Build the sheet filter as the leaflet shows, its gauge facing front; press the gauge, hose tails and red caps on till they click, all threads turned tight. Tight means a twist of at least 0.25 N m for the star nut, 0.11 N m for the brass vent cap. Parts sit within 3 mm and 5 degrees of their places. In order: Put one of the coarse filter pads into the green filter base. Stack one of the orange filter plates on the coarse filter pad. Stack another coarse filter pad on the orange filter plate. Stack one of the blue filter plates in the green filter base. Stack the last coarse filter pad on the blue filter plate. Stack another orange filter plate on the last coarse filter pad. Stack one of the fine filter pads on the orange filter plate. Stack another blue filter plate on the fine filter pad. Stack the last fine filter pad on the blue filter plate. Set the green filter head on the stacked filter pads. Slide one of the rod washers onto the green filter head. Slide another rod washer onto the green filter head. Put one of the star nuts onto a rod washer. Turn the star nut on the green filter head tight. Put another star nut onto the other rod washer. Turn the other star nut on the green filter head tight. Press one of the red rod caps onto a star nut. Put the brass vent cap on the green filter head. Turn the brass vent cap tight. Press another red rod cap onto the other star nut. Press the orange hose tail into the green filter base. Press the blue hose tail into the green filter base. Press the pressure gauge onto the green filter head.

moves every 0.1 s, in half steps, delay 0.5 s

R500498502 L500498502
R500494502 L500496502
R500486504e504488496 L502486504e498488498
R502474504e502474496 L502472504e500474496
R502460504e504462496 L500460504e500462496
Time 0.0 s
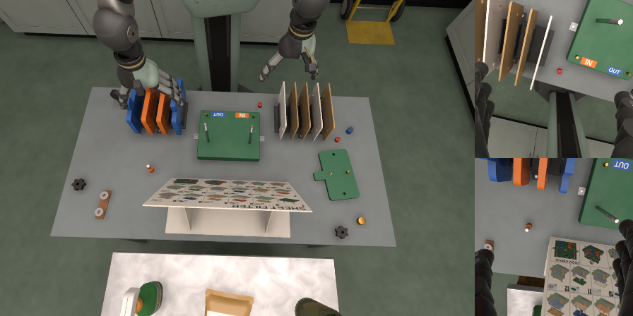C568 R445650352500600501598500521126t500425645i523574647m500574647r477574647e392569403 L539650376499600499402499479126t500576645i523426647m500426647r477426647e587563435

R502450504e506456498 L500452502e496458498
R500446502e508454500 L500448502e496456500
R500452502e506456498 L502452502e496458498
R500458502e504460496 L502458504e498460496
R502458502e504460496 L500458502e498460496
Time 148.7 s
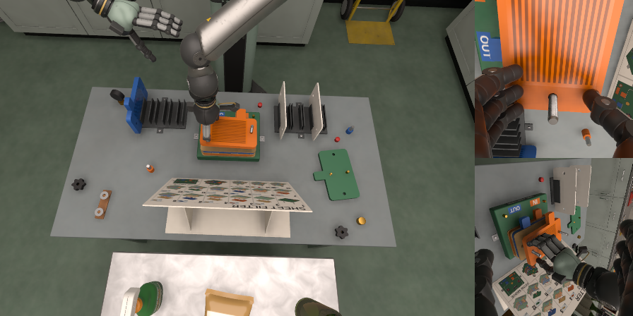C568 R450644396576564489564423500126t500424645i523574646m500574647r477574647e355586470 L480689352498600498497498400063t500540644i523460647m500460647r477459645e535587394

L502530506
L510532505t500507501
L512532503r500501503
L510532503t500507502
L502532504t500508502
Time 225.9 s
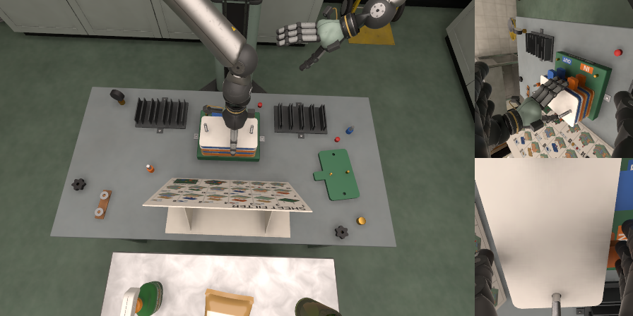C568 R501696354497600500502500600126t500425645i523578645m500573646r477579645e454585396 L546652397422563500563578498126t500575645i523426647m500426647r477426647e644587459

R498492502t500502499i500501499m500497500r500502499 L500502502500504498500
R498470502t500505499m500494500 L510510497496520494500
R492444502t500508499m500491500 L522520491491536490500e483488441
R478426501500502500500t500510500m500490500 L529530488489548489500e472480421
R456428502500506498500t500511500m500490500 L535536486487558485500
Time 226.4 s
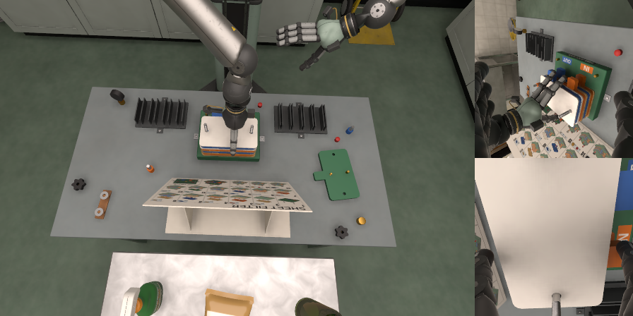C568 R501696354497600500502500600126t500425645i523602630m500574646r477601630e454585396 L546652397422563500563578498126t500575645i523426647m500426647r477426647e644587459

R422470502500512498500t500509500m500489500 L535538488485562483500
R392512504502516500500t500507500m500489500 L535540488485564481500
R382530506502518500500t500506500m500488500 L535540488485564483500
R380532504500520498500t500506499m500488499 L537540488483566483500
R384532504500518498500t500507500m500488495 L540540490481566485500
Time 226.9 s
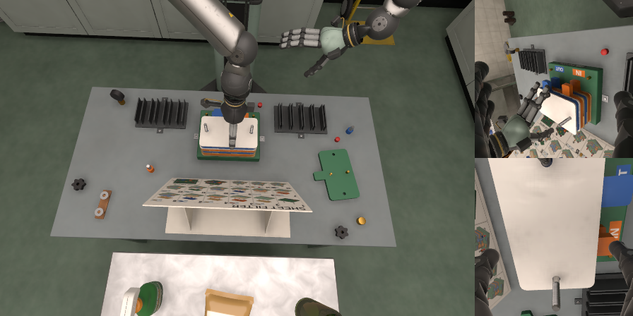C568 R500686354497600500502500600115t500432645i523602629m500565647r477603629e450577396 L551657395428568515564573478126t500575645i523426647m500426647r477426647e641585448

R382532506500518500500t500508500m500488490e429514518 L542540492481566487500e441476437
R384532506500518500500t500509500m500489487e427526522 L540542492481564489500e447478449
R384530504500518500500t500509497m500496493e425532524 L540542492480564491500
R378532504500520500500t500509494m500497494 L540542492480564495500
R384530502500518498500t500509491 L540540490480562499500
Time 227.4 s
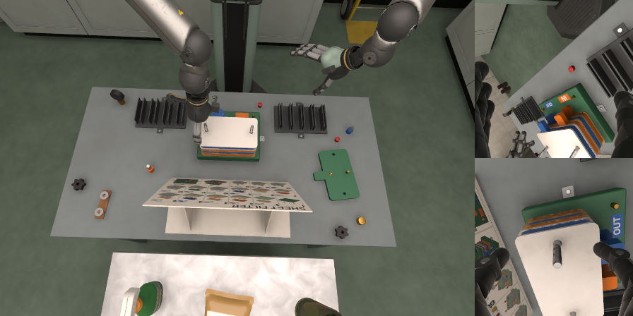C568 R473687354498600500517500599087t500443645i523602629m500548647r477603629e426576397 L562668392457581540548558434126t500575645i523426647m500426647r477426647e628579424

R384532504500518500500t500509489 L542542492478564501500
R386530504498518500500t500505493e452536531 L542540492478564503500e506514506
R384532504498518500500t500503495e456538530 L542540494478564507500e521526517
R386532506500518500500t500502496 L542538494480562509500e533534526
R390528504500518500500t500501502i500499501m500497499r500499501e475534521 L544538492481564511500e540538534
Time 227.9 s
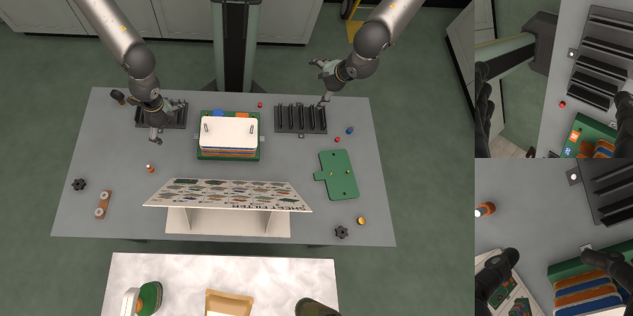C568 R441696354499600501534500594061t500455643i523602629m500534634r477603629e404582403 L574680389490591540502541409126t500575645i523426647m500426647r477426647e616574413

R400526503500516500500t500504502i500495504m500491497r500497503e483536517 L544542494481562511500e542538538
R416522504500514500500t500500499i500500499m500501500r500499500e492530508 L544542494481564511500e544540546
R442516503498510500500i500501499r500500499e500514500 L540538492481560511500e543542552
R470508502r500502498e502512500 L538532494483552511500e534530546
R492500502 L530524496486540509500
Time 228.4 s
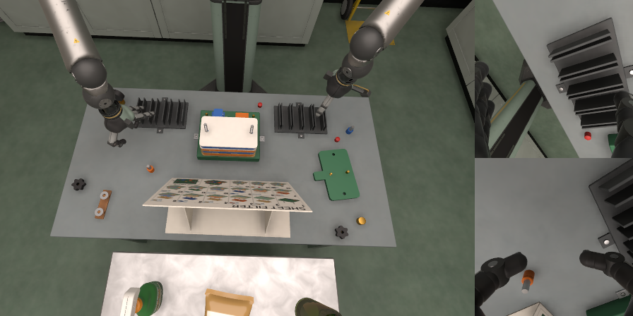C568 R409705354500600501550499587050t500465632i523602629m500533632r477603629e390589412 L586692386505597522446521419126t500575645i523426647m500426647r477426647e621579416

R500498504500500500500 L514510497492520504500
L504504502498506500500
hold
L498498502
hold
